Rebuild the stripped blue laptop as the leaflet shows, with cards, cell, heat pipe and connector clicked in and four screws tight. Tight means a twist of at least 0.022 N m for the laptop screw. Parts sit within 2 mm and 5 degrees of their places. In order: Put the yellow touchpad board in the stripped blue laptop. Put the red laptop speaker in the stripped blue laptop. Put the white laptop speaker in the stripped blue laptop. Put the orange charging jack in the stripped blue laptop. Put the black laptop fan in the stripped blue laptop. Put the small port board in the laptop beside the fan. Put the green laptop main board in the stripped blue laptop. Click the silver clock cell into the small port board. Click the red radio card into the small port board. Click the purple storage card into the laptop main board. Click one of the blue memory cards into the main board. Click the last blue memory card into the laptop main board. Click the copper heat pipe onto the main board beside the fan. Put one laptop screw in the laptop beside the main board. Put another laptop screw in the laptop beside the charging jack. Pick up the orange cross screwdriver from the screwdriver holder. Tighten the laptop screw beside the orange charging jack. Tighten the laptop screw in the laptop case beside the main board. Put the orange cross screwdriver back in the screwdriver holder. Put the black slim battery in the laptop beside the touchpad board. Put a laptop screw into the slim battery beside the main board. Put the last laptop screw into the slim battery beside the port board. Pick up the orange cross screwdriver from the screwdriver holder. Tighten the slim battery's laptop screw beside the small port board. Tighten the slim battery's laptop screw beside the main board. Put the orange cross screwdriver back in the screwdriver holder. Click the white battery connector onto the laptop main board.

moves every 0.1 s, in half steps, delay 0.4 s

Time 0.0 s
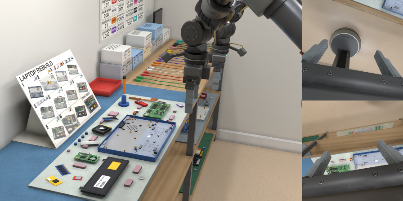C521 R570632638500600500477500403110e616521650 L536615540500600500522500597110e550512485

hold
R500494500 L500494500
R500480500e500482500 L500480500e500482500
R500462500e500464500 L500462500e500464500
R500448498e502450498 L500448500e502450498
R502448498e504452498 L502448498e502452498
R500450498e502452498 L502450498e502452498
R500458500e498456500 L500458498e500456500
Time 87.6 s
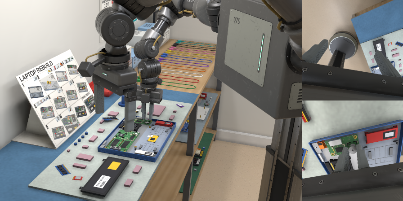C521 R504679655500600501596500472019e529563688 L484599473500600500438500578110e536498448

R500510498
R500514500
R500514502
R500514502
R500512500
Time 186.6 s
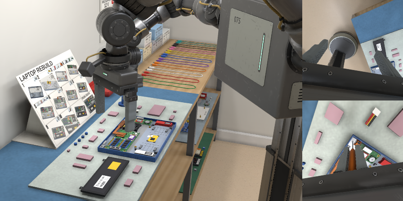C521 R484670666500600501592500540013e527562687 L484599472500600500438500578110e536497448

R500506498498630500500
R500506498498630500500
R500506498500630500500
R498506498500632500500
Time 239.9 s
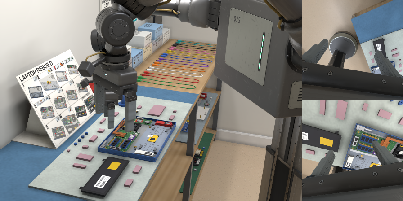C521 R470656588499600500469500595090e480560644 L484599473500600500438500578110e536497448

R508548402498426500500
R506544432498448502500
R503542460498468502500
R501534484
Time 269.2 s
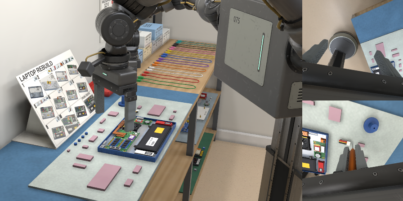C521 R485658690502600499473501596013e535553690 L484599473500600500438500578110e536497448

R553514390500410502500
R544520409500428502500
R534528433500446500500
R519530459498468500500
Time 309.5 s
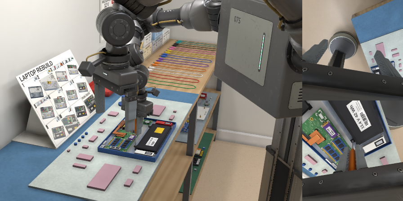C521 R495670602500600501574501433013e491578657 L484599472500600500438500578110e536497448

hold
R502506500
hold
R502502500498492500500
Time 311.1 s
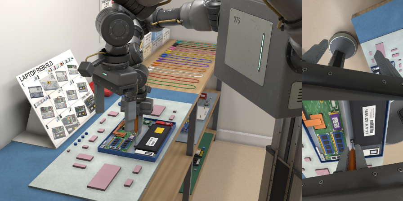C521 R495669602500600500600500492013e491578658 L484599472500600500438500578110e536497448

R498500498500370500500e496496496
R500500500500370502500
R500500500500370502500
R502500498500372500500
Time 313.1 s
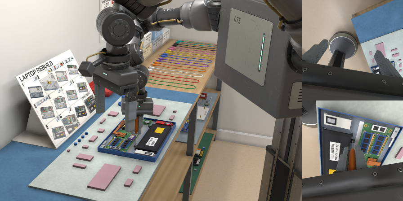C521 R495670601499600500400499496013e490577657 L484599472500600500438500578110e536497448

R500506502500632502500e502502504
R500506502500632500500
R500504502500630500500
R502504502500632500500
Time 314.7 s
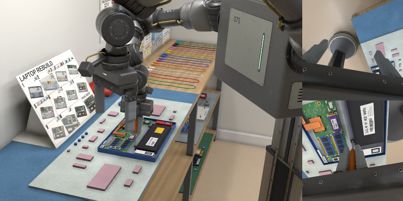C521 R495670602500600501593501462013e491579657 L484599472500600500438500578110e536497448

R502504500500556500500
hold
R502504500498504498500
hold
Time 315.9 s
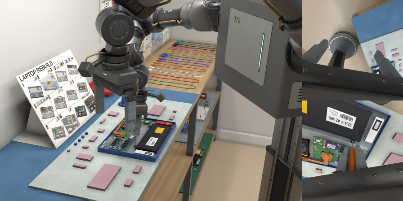C521 R495670602500600500532500405013e492579658 L484599472500600500438500578110e536497448

R500500500500370500500
R498500500500370500500
R498500500500370500500e496494498
R498500500500370500500
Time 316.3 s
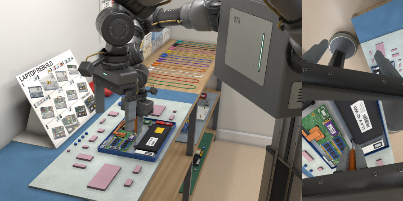C521 R495669602500600500592500460013e491578658 L484599473500600500438500578110e536497448

R500498500500372500500
R500498498500370500500
R500500498500372500500
R500500498500372500500e496496498
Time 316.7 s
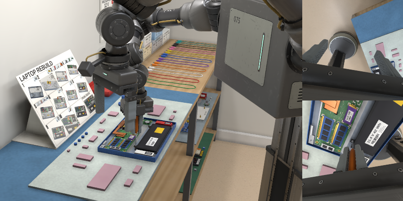C521 R494669602500600500588500547013e491578658 L484599473500600500438500578110e536497448

R500500500500372500500
R500500498500370500500
R500500498498370500500
R500500498498370500500e500496500
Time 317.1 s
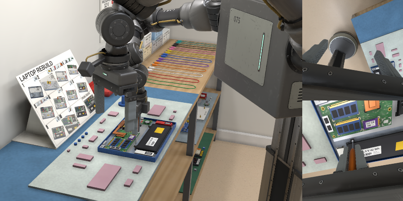C521 R494669602500600500519499598013e491578657 L484599473500600500438500578110e536497448

R500498500500372500500
R500498498500372500500
R502500498500370500500
R502500500500370500500e498496498
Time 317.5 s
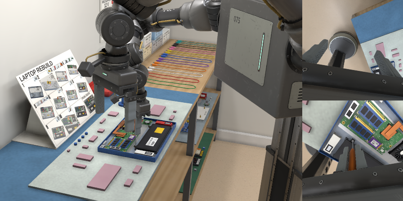C521 R494669601500600500435500576013e491578657 L484599472500600500438500578110e536497448

R502500500500382500500
R502504500500434500500
R502510500500502500500
R500508500500566500500
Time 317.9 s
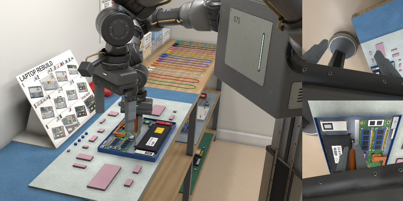C521 R494669601500600500400500498013e490577657 L484599472500600500438500578110e536497448

R498506500500606500500
R498506500500626500500
R498506502500632500500e500500500
R500506502500630500500
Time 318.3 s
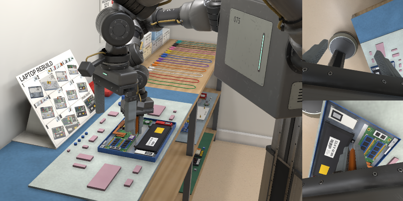C521 R495670601500600500405500467013e490577657 L484599472500600500438500578110e536497448

R500506502500632500500
R500506502500630500500
R500506502500632500500
R502506502500632500500e500502500
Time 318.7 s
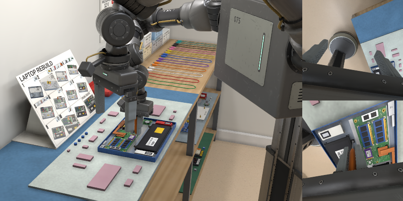C521 R494670601500600500413500549013e490578657 L484599472500600500438500578110e536497448

R502506502500632500500
R502506502500632500500
R502506502500632498500
R502506502500630498500
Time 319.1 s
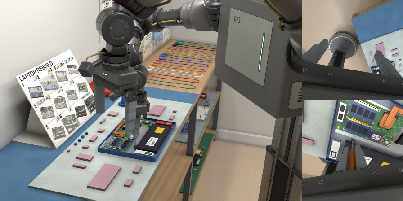C521 R494670601500600500483500599013e491578657 L484599472500600500438500578110e536497448

R504506500500632498500e500502500
R504506500500632500500
R504506500500632500500
R502506500498632498500
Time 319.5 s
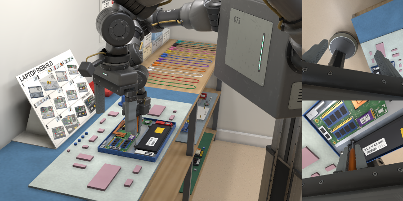C521 R494670602500600500566500575013e491578657 L484599472500600500438500578110e536497448

R502506500498632498500e502502500
R502506498500632498500
R502506498500630500500
R502506498500630500500
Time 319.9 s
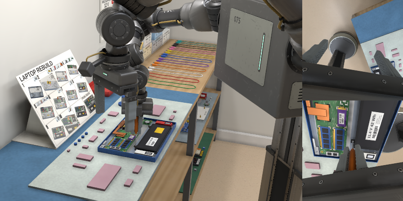C521 R494670602499600501600501495013e491579657 L484599472500600500438500578110e536497448

R502506498498624500500
R500506498498582500500e500498500
hold
hold
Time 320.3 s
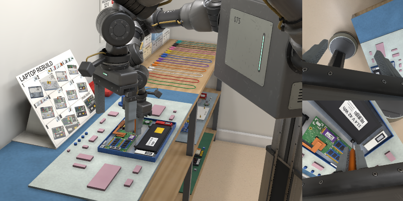C521 R495670602500600501559501419013e491579657 L484599472500600500438500578110e536497448

hold
R500500500500486500500
R500494500498464500500
R500494500498428500500
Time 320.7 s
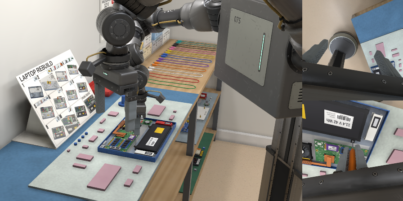C521 R495670602500600500516500401013e491579657 L484599473500600500438500578110e536497448

R500494500500398500500
R502498502502380500500
R500500500500376500500
R500500500500374500500e498496498
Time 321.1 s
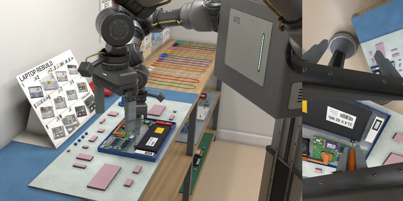C521 R495669601500600500532500405013e491579658 L484599473500600500438500578110e536497448

R498500500500374500500
R498500500500374500500
R500500500500374500500
R500500500500374500500e496496498
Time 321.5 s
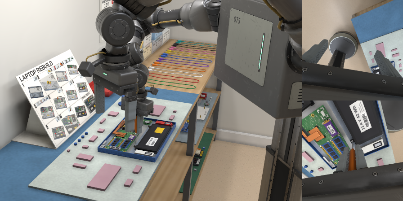C521 R495669602500600500591500458013e492579658 L484599472500600500438500578110e536497448

R500500500500374500500
R498498500500374500500
R500498500500376500500
R500500498500374500500
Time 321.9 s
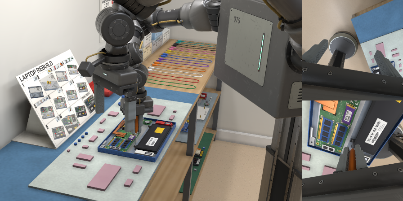C521 R495669602501600500591499542013e491578658 L484599473500600500438500578110e536497448

R500500498500374500500e498498500
R500500498498374500500
R500500498498374500500
R500500500500376500500e498496500
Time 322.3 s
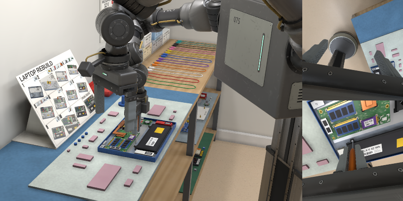C521 R494669602500600501527499596013e491578657 L484599473500600500438500578110e536497448

R500500500500374500500
R502500498500376500500
R502500498500374500500
R502498498500374500500e496494500
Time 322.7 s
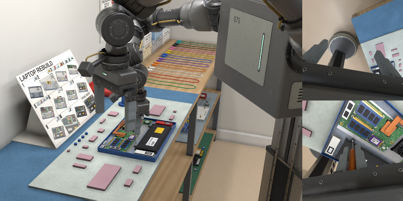C521 R494669601500600500443500582013e491578657 L484599472500600500438500578110e536497448

R500498500500376500500
R500498500498374500500
R502500500500374500500
R502500500500376500500
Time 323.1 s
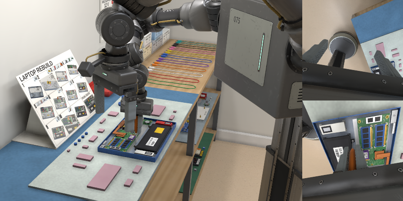C521 R494669601500600500401500510013e491578657 L484599473500600500438500578110e536497448

R502502500500386500500e498496498
R500506500500440500500
R500508500500502500500
R500508500500564500500
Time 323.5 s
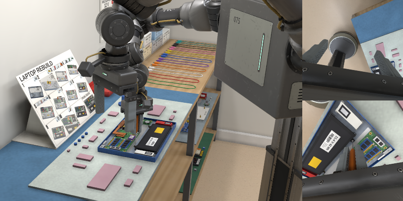C521 R495669601500600500428500431013e491577657 L484599473500600500438500578110e536497448

R500504500500604500500
R500504500500626500500
R500504500500630500500e498502498
R500504500500630500500
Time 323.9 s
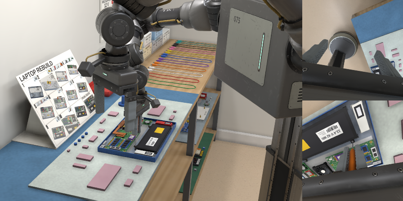C521 R495670601500600500450500413013e490577657 L484599472500600500438500578110e536497448

R500504500500632500500
R500504502500632500500
R500504502498632500500
R500504502498632500500e502498500
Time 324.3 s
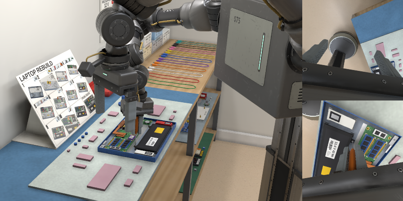C521 R494670601500600500402500479013e490578657 L484599472500600500438500578110e536497448

R500504502500630500500
R500504500500630498500
R502504500500632498500
R502504500500632500500
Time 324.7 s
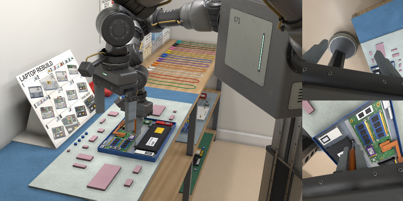C521 R494670601500600500422500563013e491579657 L484599472500600500438500578110e536497448

R502504502500630500500
R502504502500630500500e502502502
R502504500500632498500
R502504500500630498500
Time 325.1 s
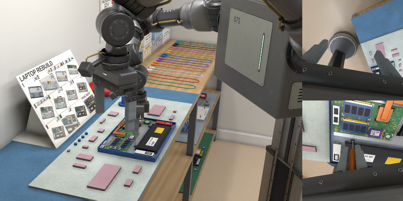C521 R494670601500600500501500600013e491578657 L484599472500600500438500578110e536497448

R502504500500624498500
R502504500500582500500
hold
R502504500500508500500
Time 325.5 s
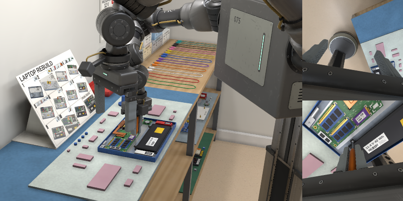C521 R494670602500600500578500562013e491579658 L484599472500600500438500578110e536497448

hold
hold
R502506500498532500500e500496500
R502510500498562500500
